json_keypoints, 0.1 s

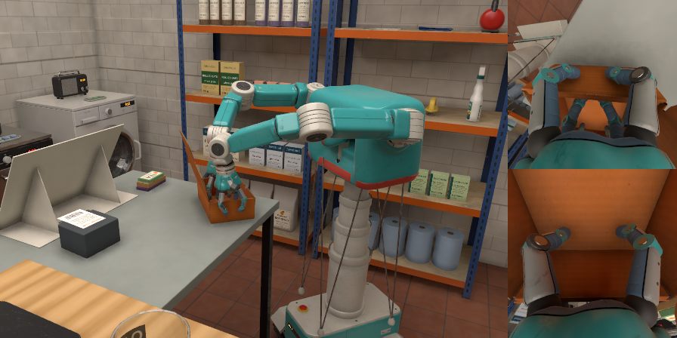R 533 -112 817, 1 -4 -100, 64 -77 4, 81, tips 0 -47 124, 50 0 124, 0 47 123, -46 0 123. L 552 88 842, -13 1 -99, 77 63 -10, 31, tips 0 33 121, 31 0 122, 0 -11 118, -12 0 118. Base. Camera 976 1266 1424, -37 -87 -34, -92 39 2
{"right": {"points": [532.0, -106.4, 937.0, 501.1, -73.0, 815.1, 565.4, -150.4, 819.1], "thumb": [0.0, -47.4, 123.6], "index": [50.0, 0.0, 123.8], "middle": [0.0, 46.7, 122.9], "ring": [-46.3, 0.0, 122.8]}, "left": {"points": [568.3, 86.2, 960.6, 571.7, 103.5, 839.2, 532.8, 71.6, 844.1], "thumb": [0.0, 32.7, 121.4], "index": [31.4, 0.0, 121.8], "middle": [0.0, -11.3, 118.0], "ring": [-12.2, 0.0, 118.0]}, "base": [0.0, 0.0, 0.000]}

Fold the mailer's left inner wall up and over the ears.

{"right": {"points": [534.1, -104.8, 934.7, 502.5, -72.3, 812.5, 567.5, -150.6, 817.3], "thumb": [0.0, -47.9, 123.3], "index": [55.0, 0.0, 123.8], "middle": [0.0, 47.0, 122.9], "ring": [-45.8, 0.0, 122.8]}, "left": {"points": [569.7, 86.3, 959.1, 567.1, 98.9, 838.5, 540.0, 76.6, 841.9], "thumb": [0.0, 27.7, 119.4], "index": [19.4, 0.0, 117.8], "middle": [0.0, -1.3, 112.0], "ring": [-2.2, 0.0, 112.0]}}
